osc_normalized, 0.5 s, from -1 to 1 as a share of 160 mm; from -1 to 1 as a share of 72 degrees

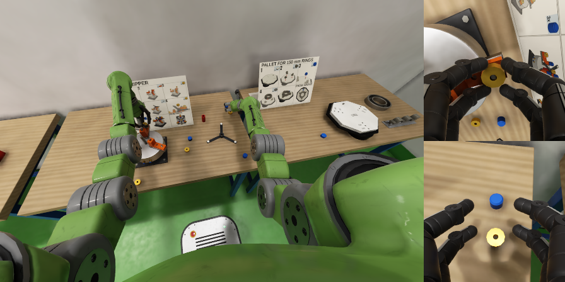R 797 -290 71, 76 14 -63, 17 -98 0, 45, tips 18 -31 146, 18 31 146, -18 31 146, -18 -30 146. L 685 244 134, 0 -1 -100, 93 -38 0, 14, tips 19 14 146, 18 -15 146, -18 -11 146, -18 15 146. Base. Camera 106 -15 730, 54 -11 -83, -21 -98 0

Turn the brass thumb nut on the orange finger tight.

[0.002, -0.001, -0.002, 0.000, 0.000, 0.000, 0.28, 0.000, 0.000, 0.000, 0.000, 0.000, 0.000, 0.000, 0.000, 0.000, 0.000, 0.000, 0.000, 0.000, 0.002, 0.026, -0.001, -0.004, 0.143, 0.69, -0.003, 0.007, 0.000, 0.000, 0.000, 0.000, 0.000, -0.039, 0.002, 0.000, 0.000, 0.000, 0.000, 0.000, 0.000]
